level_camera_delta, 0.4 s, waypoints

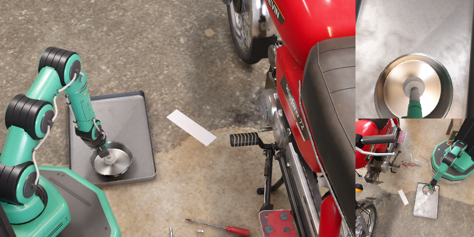R -268 1544 1190, 12 95 30, 91 -23 36, 40. Camera 1577, -1 75 66, 100 2 0

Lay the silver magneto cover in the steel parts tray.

R588383488524500477500
